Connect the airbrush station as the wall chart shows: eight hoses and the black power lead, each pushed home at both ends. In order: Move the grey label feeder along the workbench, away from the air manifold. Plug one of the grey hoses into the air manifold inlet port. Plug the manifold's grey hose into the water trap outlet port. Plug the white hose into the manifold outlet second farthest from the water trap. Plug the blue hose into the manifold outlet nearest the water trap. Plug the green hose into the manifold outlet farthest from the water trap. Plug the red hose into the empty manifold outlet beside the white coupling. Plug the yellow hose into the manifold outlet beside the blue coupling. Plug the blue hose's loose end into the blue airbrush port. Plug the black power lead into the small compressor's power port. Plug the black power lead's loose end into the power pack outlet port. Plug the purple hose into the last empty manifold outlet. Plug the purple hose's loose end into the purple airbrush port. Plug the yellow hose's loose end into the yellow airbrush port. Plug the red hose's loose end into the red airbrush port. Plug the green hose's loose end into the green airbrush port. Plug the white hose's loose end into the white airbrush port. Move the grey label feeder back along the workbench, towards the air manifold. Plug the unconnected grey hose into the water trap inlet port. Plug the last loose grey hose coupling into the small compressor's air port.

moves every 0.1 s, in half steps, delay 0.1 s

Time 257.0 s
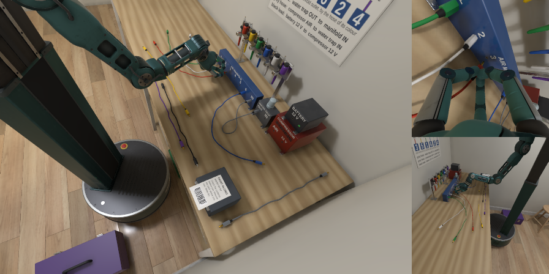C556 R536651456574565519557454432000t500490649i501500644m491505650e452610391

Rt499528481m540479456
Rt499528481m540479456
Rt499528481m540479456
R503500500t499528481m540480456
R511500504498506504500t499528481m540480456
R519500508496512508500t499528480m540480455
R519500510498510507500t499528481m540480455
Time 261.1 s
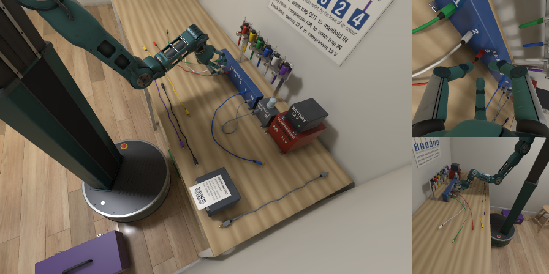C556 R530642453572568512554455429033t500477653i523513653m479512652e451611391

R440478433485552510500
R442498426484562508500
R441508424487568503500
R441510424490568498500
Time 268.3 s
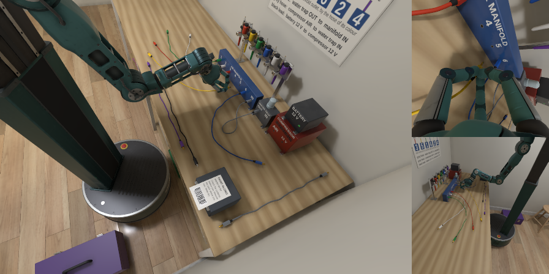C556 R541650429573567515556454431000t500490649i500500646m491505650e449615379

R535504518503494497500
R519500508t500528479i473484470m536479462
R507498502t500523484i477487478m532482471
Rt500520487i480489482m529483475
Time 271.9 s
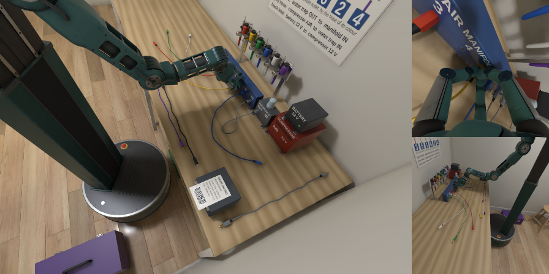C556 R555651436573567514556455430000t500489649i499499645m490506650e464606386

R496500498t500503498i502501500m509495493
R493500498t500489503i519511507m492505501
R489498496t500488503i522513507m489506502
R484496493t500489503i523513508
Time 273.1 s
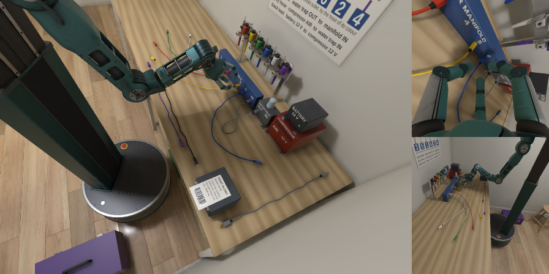C556 R542637421574566513552456427032t500476652i522513653m480512652e451614377

R529508381503524500500
R529508381503524497500
R529510381502526499500
R528512382502526499500
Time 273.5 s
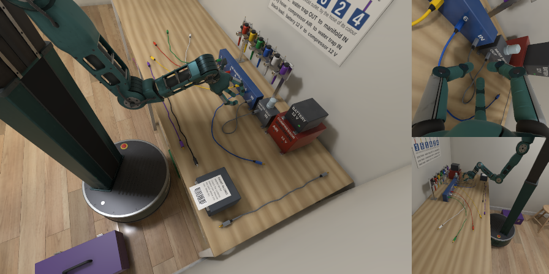C556 R548638396576565502539458418030t500476652i520512653m480512652e450615370

R529510381503524497500
R529510381503524497500
R531508382503524497500
R527510385502526499500
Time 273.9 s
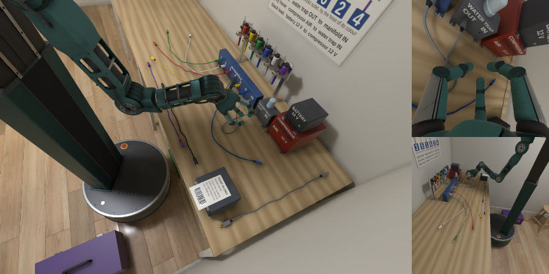C556 R554640371576565491524459412030t500476652i520512653m480512652e451615364

R525512392502524499500
R521518403502520499500
R516526422502516499500
R510534443502512499500
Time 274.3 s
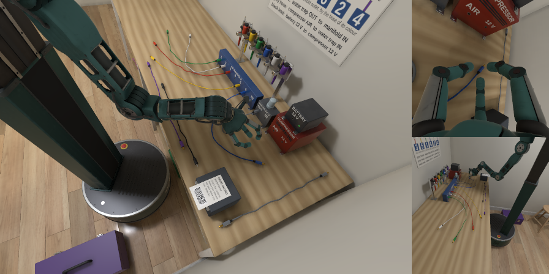C556 R559643348574564480509461408030t500476652i520512653m480512652e455613357

R505538465502508499500
R500534484
R499522496
hold
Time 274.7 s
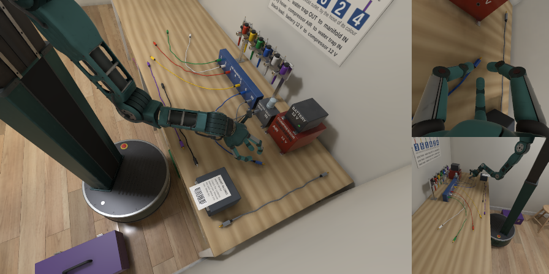C556 R561650339573564476503462408030t500476652i520512653m480512652e456612355

hold
hold
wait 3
R515514490500502500500t500501500i499499500m501499500
R532528482500504500500t500508497i490494495m510494495
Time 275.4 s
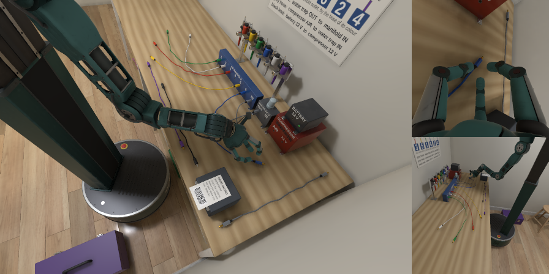C556 R561651339573564476503462408030t500476652i520512653m480512652e456612355

R536532481t500502500i498499500m502499500
R531528485t500506498i492496497m507496497
R522520489t500513494i484491491m516491491
R513512494t500501500i499499500m501499500
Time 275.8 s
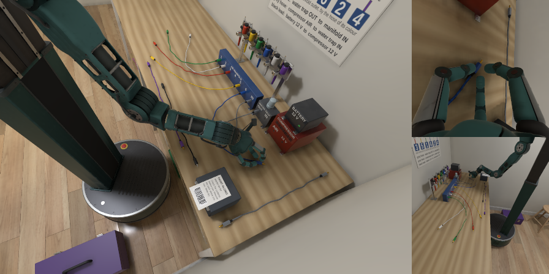C556 R567657335572564475501462408020t500481651i515509651m485509651e463608353

R506510498t500504499i494497498m506497498
R502510499t500494504i507504505m493504505
Rt500499501i500500501m500500501
Rt500501500i499500500m501499500
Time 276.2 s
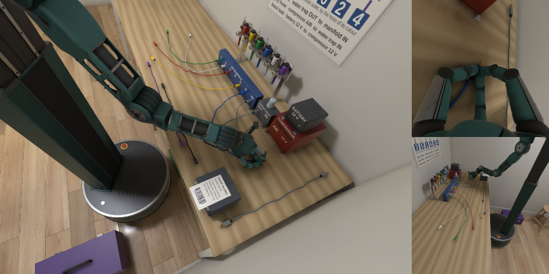C556 R569659334573564475501462408006t500486650i508505648m491505649e465607352

R500504500t500501500i499499500m501499500
Rt500503499i497498499m504498499
Rt500514493i485491490m516491490
Rt500526484i472484476m530483475
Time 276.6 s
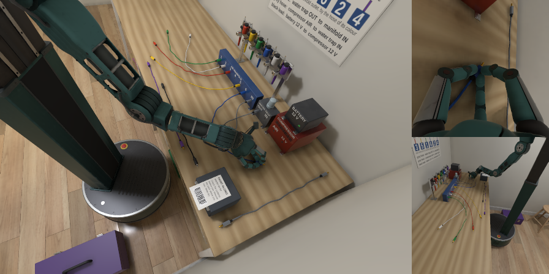C556 R569660334573564475501462408008t500485651i508505649m490506650e465607352

Rt500532476i468482466m536479462
Rt500530478i472484470m537479461
Ri472484469m538478459
Rt500530478i472484470m538478460
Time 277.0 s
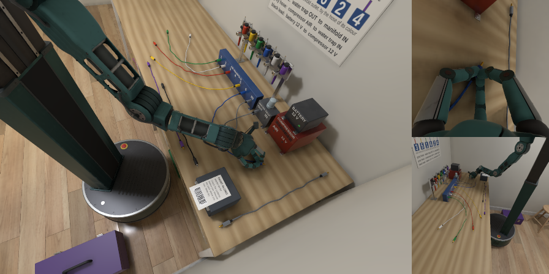C556 R569660334573564475501462408000t500490649i501500645m491505650e465607352

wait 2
R501486504
R502466512498498501500
R503446529498494501500t500528480i474485473m536479464
R498440548500490500500t500523484i479488480m532482471
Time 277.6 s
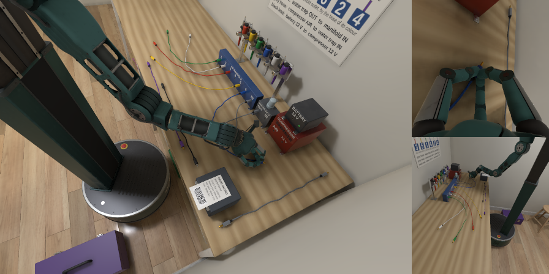C556 R570656335573564475502462408000t500490649i500500645m491505650e465607352

R494442572500486500500t500520487i482489484m529483476
R490452588498484501500t500524484i478487479m532481470
R487462598497482503500t500527481i475486474m535480465
R486466599497480500500t500530478i472484470m538478460
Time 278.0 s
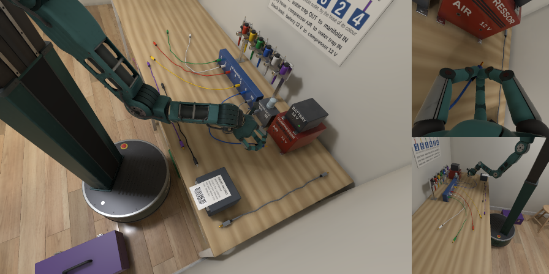C556 R568645349574564481511461409000t500490649i500500645m491505650e463609357

R482468602497480500500t500526482i476486476m534480467
R482470602498480501500t500521487i482489483m529483475
R484470601498480501500i482489484m529483476
R484470601497482500500t500522485i480488481m531482473
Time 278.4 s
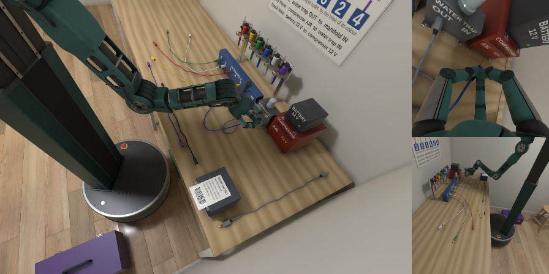C556 R565638371576565490523459412000t500490649i500500645m491505650e461610364

R484470601497482500500t500521487i482489484m529483476
R482470602498480501500m529483475
R484468601498480501500i481489483
R485468602497482500500
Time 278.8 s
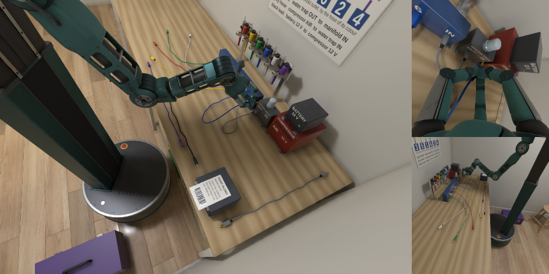C556 R561632393576565499535457417000t500489649i500500645m491505650e462610370

R485470602497482500500
R484470604497482500500
R484470601500482500500
R486470599500482500500
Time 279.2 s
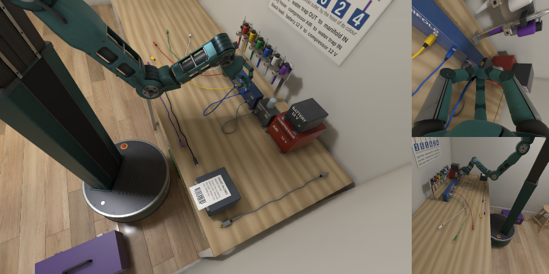C556 R558625414576565508546456423000t500489649i500500645m491505650e464607379

R490472598498484501500
R496476593497486500500
R507482582499488498500
R517488566500490500500
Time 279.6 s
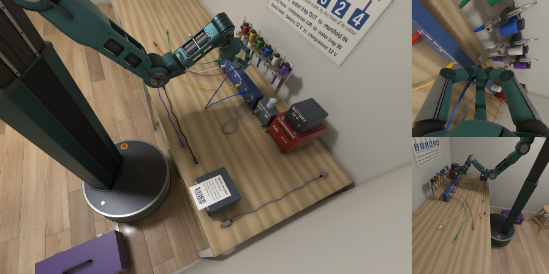C556 R555620435575565515554455429000t500489649i500500645m491505650e468602388

R527494545500494500500t500523485i479488481m531482473
R527498527t500526482i476486476m534480468
R517500512t500523485i479488481m531482473
R505500503i480488481
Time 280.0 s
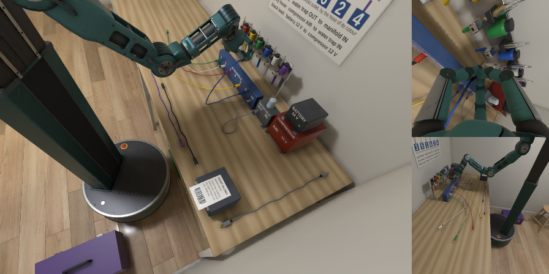C556 R560618446574565518557454432000t500490649i500500645m491505650e473596394

Rt500521486i481489483m529483475
Rt500522486
hold
hold
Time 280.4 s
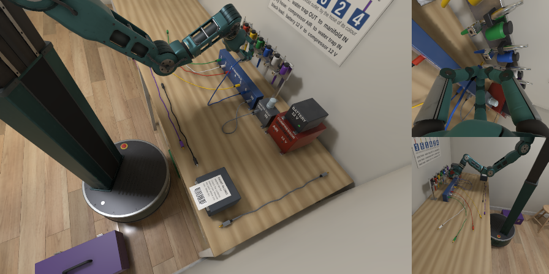C556 R561618447574565519557454432000t500489649i500500645m491505650e474596394

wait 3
R509500505500504500500
R519500510502508499500
R519498510
R513500507
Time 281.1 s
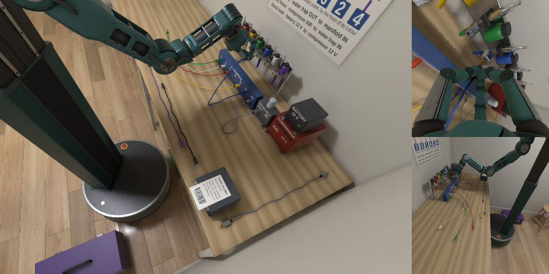C556 R563618447575564517555454430000t500489649i500500645m491505650e475594395

R511498504
R508500504
R508498504
R508498504t500525483i478487478m533481470
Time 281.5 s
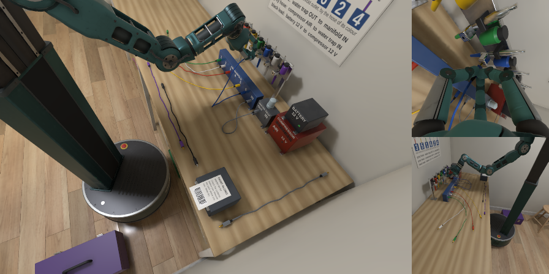C556 R565618448575564516555454430000t500489649i500500645m491505650e476592396

Rt500528480i474485474m536479465
R505500503t500531476i472484468m539478459
hold
Rt500531477
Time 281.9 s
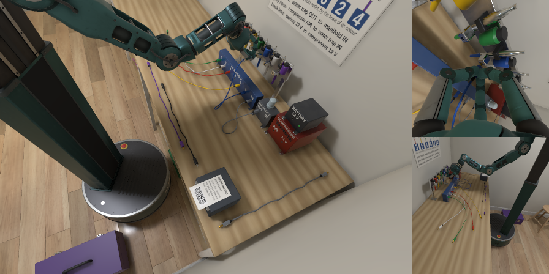C556 R565618449575565516555454430000t500490649i500500645m491505650e477592396

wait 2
R507498505
R509498505
R511498507
Rt500530477i472484469
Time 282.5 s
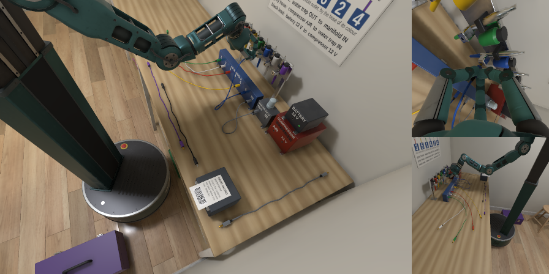C556 R566618449575565516555454430000t500490649i500500645m491505650e477591396

Rt500522485i481489481m530482473
R503498503502500496500t500505497i500500499m511494492
R500500500506496488500t500492503i516509507m494503502
R499502498511492478500t500490503i517510507m491505502
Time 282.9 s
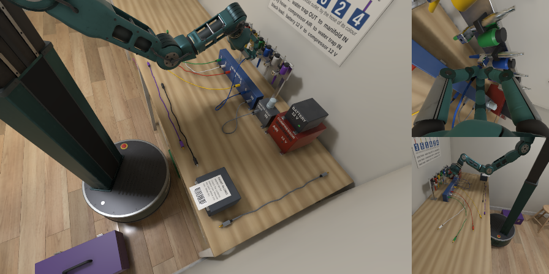C556 R566618449575564516554454429000t500489649i500500645m490506650e477591396

R495506497514490476500t500491503m491505502
R495506497515490475500t500496501m495503501
R495506497515490475500
R496510495515492475500
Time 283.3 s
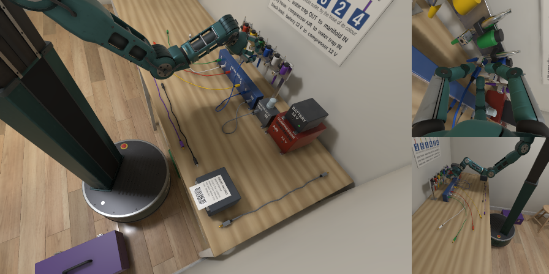C556 R566618449583550526551452429023t500479652i516509652m482510652e471599392

R497512497515492475500
R497512497514490473500
R496514495514490473500
R496514495514492476500
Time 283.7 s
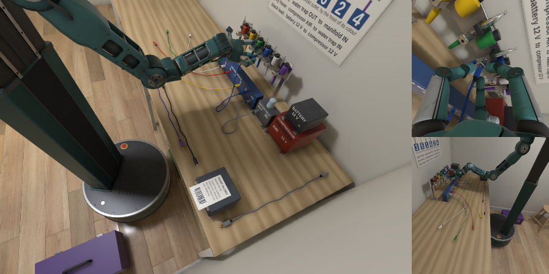C556 R566620449588530536547451427024t500480652i517510652m482510652e465605386

R497508497509496485500
hold
hold
Rt500502500i498499500m502499500
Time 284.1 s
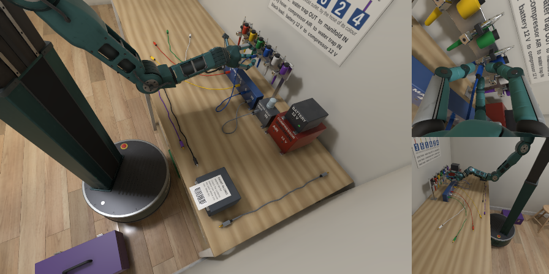C556 R565621448590517541544451425024t500480652i517510652m482510652e461608384

Rt500505500i496498500m504498500
hold
Rt500505500i496498500m504498500
Rt500504500i496498500m504498500
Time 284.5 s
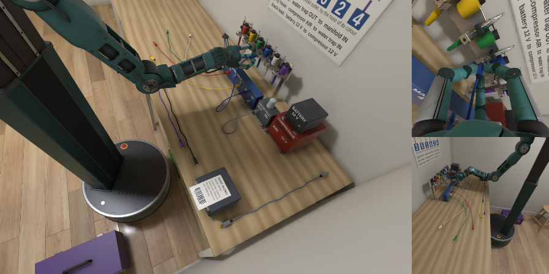C556 R565621448589518541544451425016t500484652i514508652m485508652e461608384

Rt500504500i496498500m504498500
Rt500499500i496498500m504497500
Rt500499500i496497500m500500499
Rt500501499i499500499m502499499
Rt500516492i482490487m519489487
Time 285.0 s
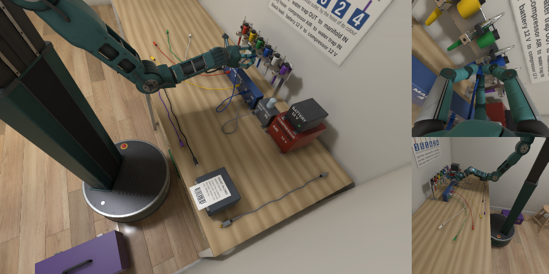C556 R565621448589518541544451425010t500485653i510506653m488507653e461608384

Rt500527484i470483474m533481475
Rt500528482i468482471m534480471
Ri469482473m533481472
R503500500t500526483
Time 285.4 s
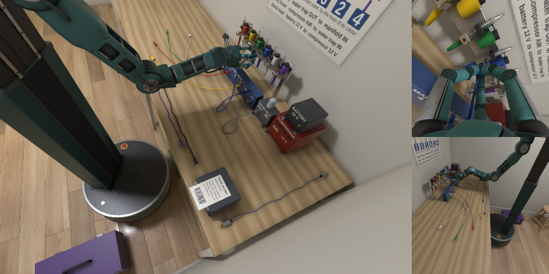C556 R565621448590518541544451425005t500489652i508505651m489506652e461608384

R507500502
R512498506t500528481i468481471m535480469
R516498507t500531478i464480466m538478464
R520498509t500534474i462478460m541477458
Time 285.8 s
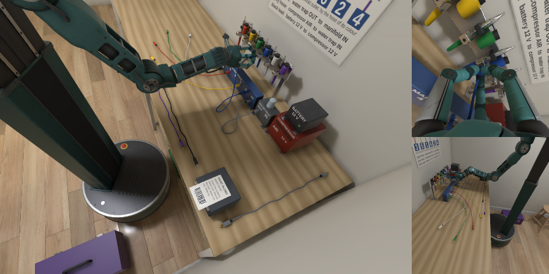C556 R565621449589518541544451425005t500489651i508505651m489506652e462607384

R524498511t500535472i461477457m542476455
R527498511t500535473i461478458
R527498511i461477457m541476456
hold
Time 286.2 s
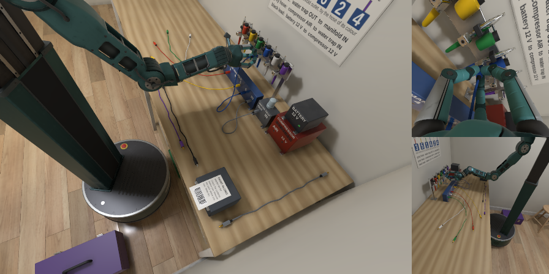C556 R567621449589518541544451425004t500489651i508504650m490506651e464606385

hold
hold
hold
hold
R511498504t500532476i463479463m539478462
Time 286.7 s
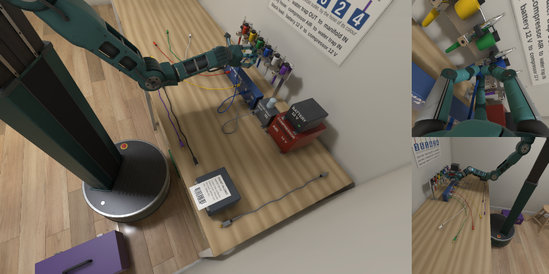C556 R567621449589518541545451425004t500489651i507504650m490506651e464606385

R500500500t500516491i481489486m521488486
R499500498t500500499i499500500m501500500
R496500498t500499500i501500500m499500500
R492500496t500499500m499501500
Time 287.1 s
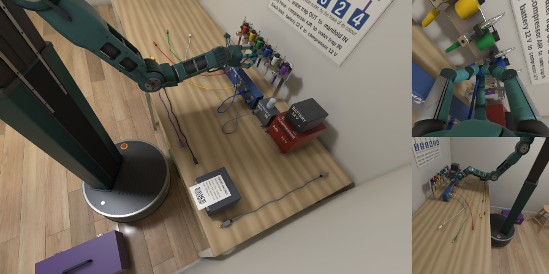C556 R567621449589518541544451425008t500487651i509505651m488507652e463607385

R485498494t500499499i501500499m499501499
R471490487t500497499i502501499m498501499
R458478480502498499500t500491500i509505500m493504500
R447458476i509505501m493504500
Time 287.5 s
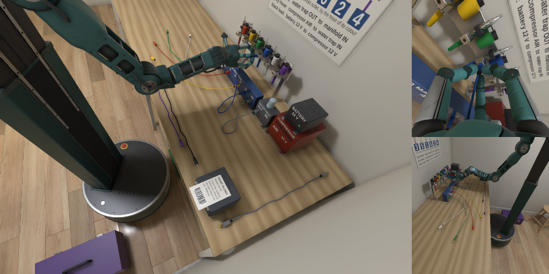C556 R562620447589518541544451425013t500484651i511506650m486508651e460609383

R442442470498502501500t500494502i507504502m495503501
R439450447495514509500t500498501i504502501
R440470420492526519500i502501501
R443494402492536525500
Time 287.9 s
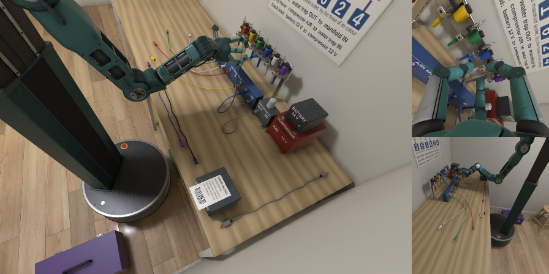C556 R550610438591522536542451424029t500477652i519511652m480512652e451614379

R450510394492544525500
R451520393495548525500
R453520391498550523500
R452520390498552520500
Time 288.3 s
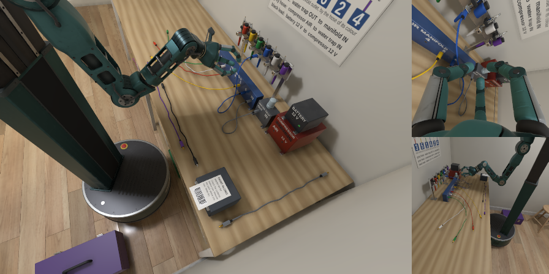C556 R539613415591540507526454415030t500477652i520511652m480512652e442617374

R452520390500552518500
R452520390501554517500
R453522391503556516500
R454522390504560515500
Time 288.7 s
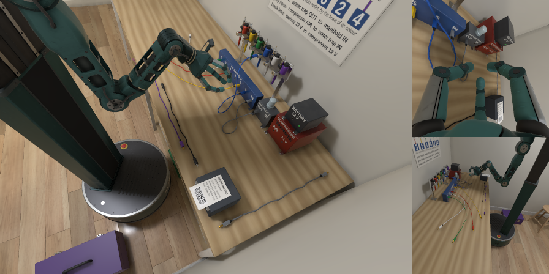C556 R529617391582551474500456410030t500477652i520511652m480512652e434619370

R456522389504560512500
R454522390506560511500
R451522393506560508500
R452518400507560505500
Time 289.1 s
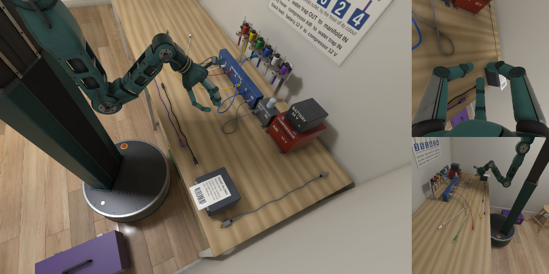C556 R518622368560559447466458416030t500477652i520511652m480512652e428620368

R454516411505556503500
R457514424504548502500
R462512438503540500500
R469510453503532500500
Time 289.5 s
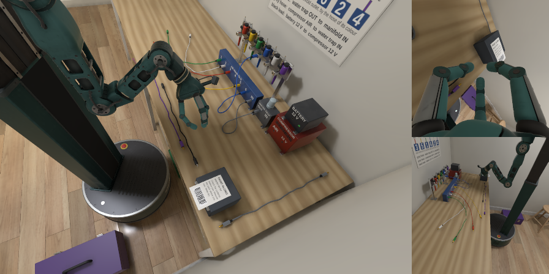C556 R508625349536563431438461432030t500477652i520511652m480512652e425620366

R477506465503524500500
R488502482
R496500493500504500500
R500500500
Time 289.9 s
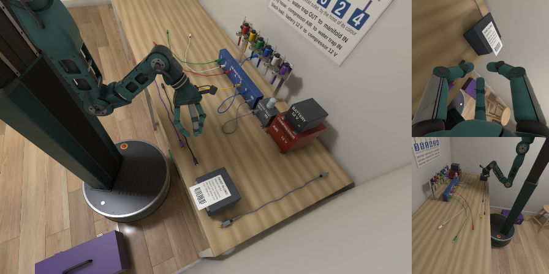C556 R504626343526564428429462441030t500477652i520511652m480512652e423620365

hold
R501502502
R500510500e500508500
R500522500e500522500
R500538500e497536500
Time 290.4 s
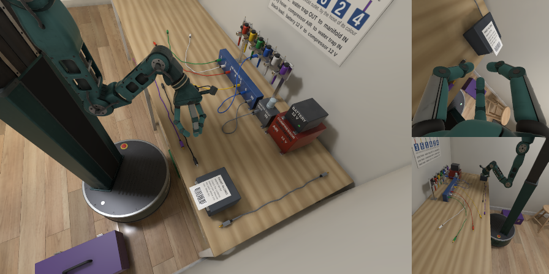C556 R504627343525564428429462441030t500477652i520511652m480512652e423621365

R500550500e494542499
R500554500e493544498
R500550500e496544498
R500544500e499544498
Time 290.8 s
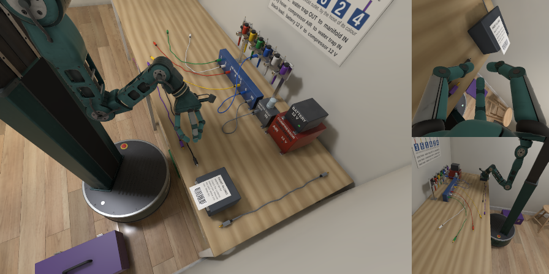C556 R504637343525564428429462441030t500477652i520511652m480512652e422629365

R500542500e500544500
R500542500e500544500
R500542500e500544500
R500534500e506542501
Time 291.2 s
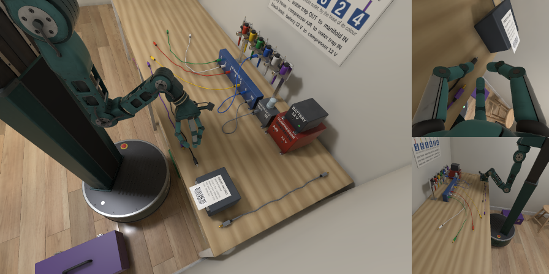C556 R504646343525564428429462441030t500477652i520511652m480512652e422638365

R500520500e510534502
hold
hold
hold
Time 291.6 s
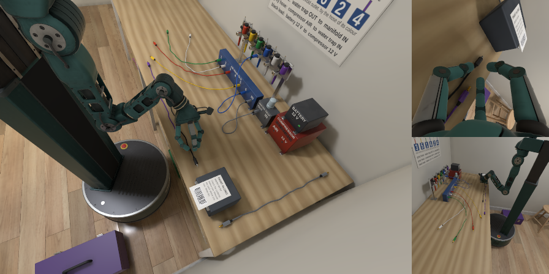C556 R504651343525564428429462441030t500477652i520511652m480512652e423645365

hold
hold
hold
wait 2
R503516482t500502499i497498499m503498499
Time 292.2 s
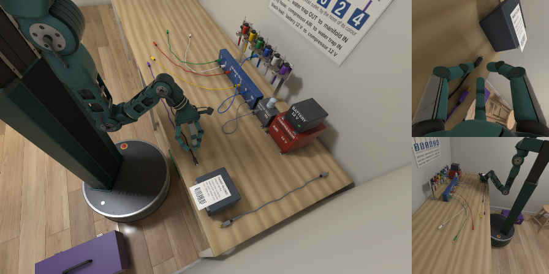C556 R504651343525564428429462441030t500477652i520511652m480512652e423645365

R508530462t500510496i488493494m512493494
R509534457500502500500t500502499i497498499m503498499
R508528465t500509497i489494495m511494495
R507520477t500496502i505503503m495503503
